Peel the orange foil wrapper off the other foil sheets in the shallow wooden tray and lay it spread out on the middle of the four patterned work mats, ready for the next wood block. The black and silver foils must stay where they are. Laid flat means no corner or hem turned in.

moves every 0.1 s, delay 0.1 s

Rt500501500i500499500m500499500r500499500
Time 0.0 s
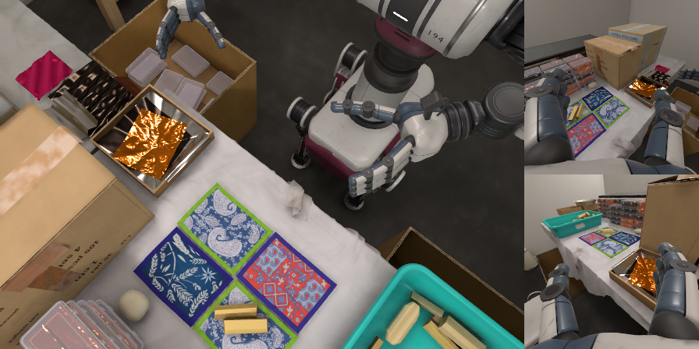C569 R454696409514517403401500486126t500425645i523574647m500574647r477574647e467609462 L534642317403522486488510599126t500576645i523426647m500426647r477426647e667618306

R497501497500498504500t500502501 L501500499
R492502493501496509500t500509504i500495502m500495502r500495502 L503499497
R487504488502493515500t500504500i500496500m500496500r500496500 L507499494
R482505483502491520500i500496500m500496500r500496500 L511499491
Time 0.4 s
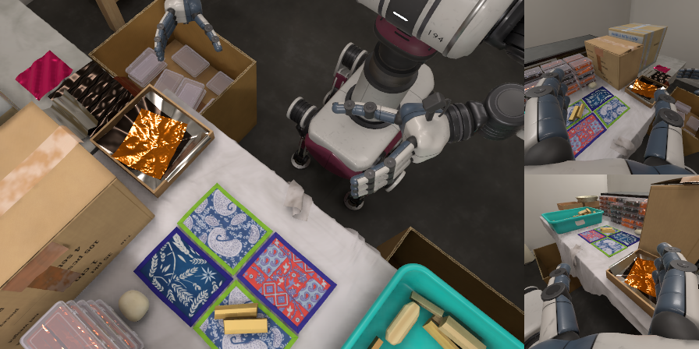C569 R452696407516520403402492482125t500428647i523571647m500571647r477571647e466609461 L535641316403522486488511599126t500576645i523426647m500426647r477426647e668618306

R478506480503490523500i500498499m500498499r500498499 L515498487
R476507478503490524500t500501498i500497499m500497499r500497499 L518498484
R475507476503489525500t500502499i500497499m500497499r500497499 L521497482e526513510
R474507476503489526500t500504500i500496500m500496500r500496500 L523496480e527516511
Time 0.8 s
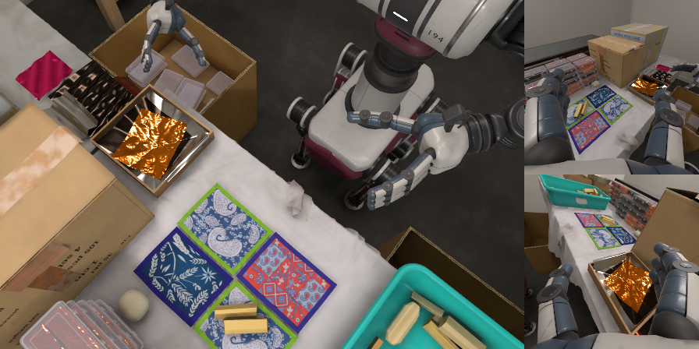C569 R443699398523529407414462467118t500431645i523567647m500567647r477567647e465611455 L542641310403522486488510599126t500576645i523426647m500426647r477426647e676620309

R473508476503489526500t500504500i500496500m500496500r500496500 L524497479e526516512
R474508476503490525500t500504500i500495500m500495500r500495500 L524496479e524519511
R474508477503490525500t500509500 L523496480e520526508
R474509477503489526500t500509500i500495500m500495500r500495500 L521498481e516531505
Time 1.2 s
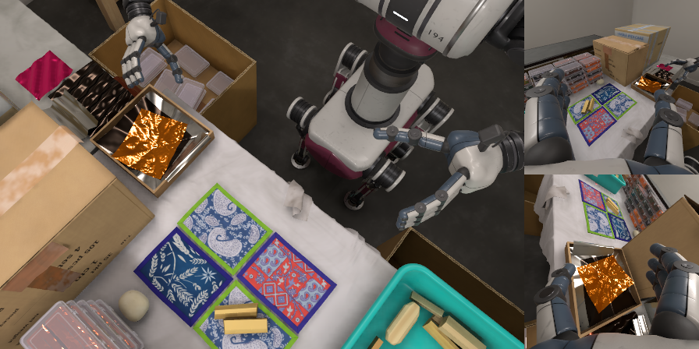C569 R432703388525541412439436453108t500435645i523561647m500561647r477561647e464614446 L552639302403522486488510599126t500576645i523426647m500426647r477426647e687627314

R474510477503489526500t500509500i500495500m500495500r500495500 L518498484e514530504
R475510476503490526500t500507499i500494500m500494500r500494500 L516498487e510526503
R475510477503490526500t500506499i500495500m500495500r500495500 L512498490e506518502
R476511477503489526500t500506499i500495500m500495500r500495500 L508499493
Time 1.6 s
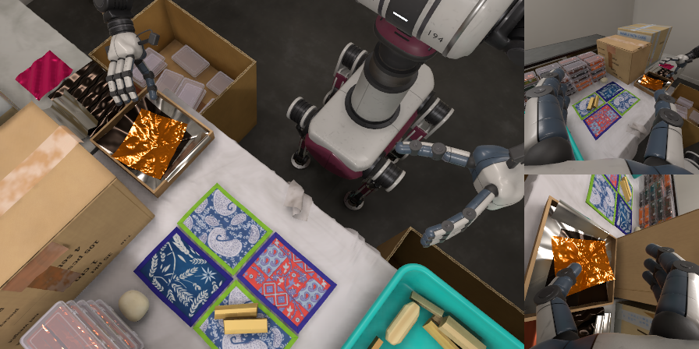C569 R422707378521553418475422443093t500445645i523556647m500556647r477556647e464619437 L560638295403522486488510599126t500576645i523426647m500426647r477426647e692640316

R476513477503489526500t500506500i500495500m500495500r500495500 L504500496
R476514477503490526500t500505500i500494500m500494500r500494500
R477515477503490526500t500506500i500495500m500495500r500495500
R478516477503489525500t500506500i500495500m500495500r500495500
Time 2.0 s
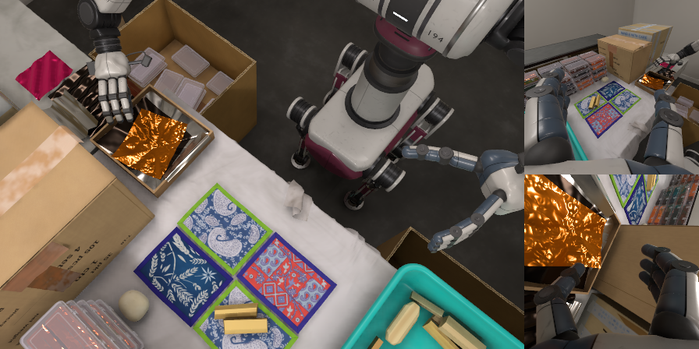C569 R412713368513563423515422439081t500451645i523550647m500550647r477550647e464625429 L561638294403522486488510599126t500576645i523426647m500426647r477426647e694643317

R481517478503490524500t500506500i500495500m500495500r500495500
R484518481502491522500t500499500i500495500m500495500r500495500e500517491
R489517485502493517500t500499500i500495500m500495500r500495500
R492515489501496512500t500501500i500496500m500496500r500496500
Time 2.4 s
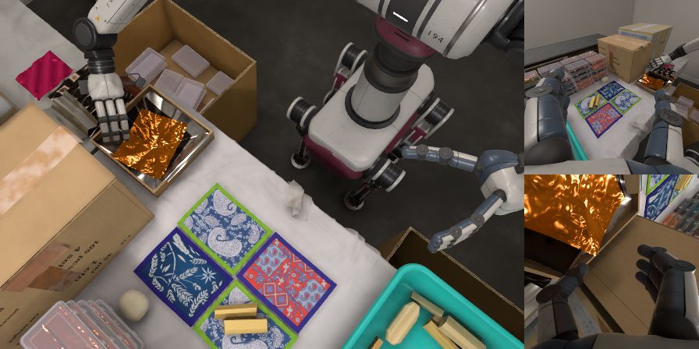C569 R404720360503568427548435441072t500454645i523544647m500544647r477544647e464633423 L561638294403522486488510599126t500576645i523426647m500426647r477426647e694643317

R495510492500498507500
R498505497t500503500
Ri500498500m500498500r500498500
R500500500t500507500i500496500m500496500r500496500
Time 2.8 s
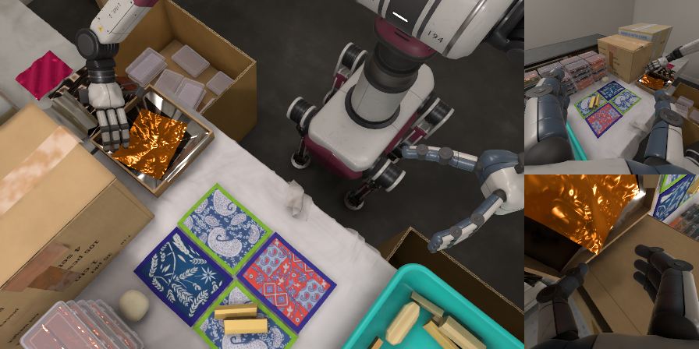C569 R402723357499568427555439442068t500455645i523541647m500541647r477541647e464638421 L561638294403522486488510599126t500576645i523426647m500426647r477426647e694643317

Rt500502500i500499500m500499500r500499500
R500502499501500500500i500501500m500501500r500501500
R501508496502500500500
R501515493503500500500t500501500i500499500m500499500r500499500
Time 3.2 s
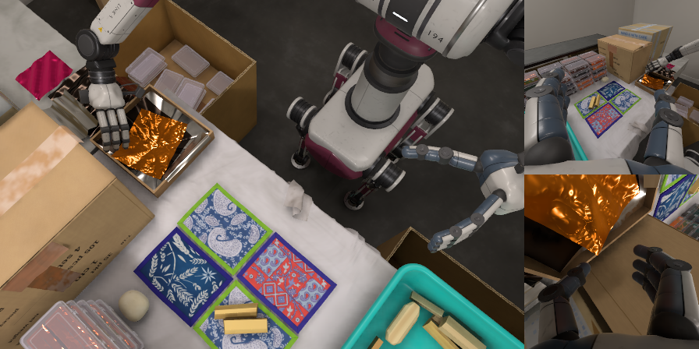C569 R402724357499569428555440442064t500458645i523540647m500540647r477540647e464638421 L561638294403522486488510599126t500576645i523426647m500426647r477426647e694643317

R499519494503500500500
R498519497503500500500t500501500i500499500m500499500r500499500
R500517498t500504500i500498500m500498500r500498500
R502515497t500504500i500496500m500496500r500496500
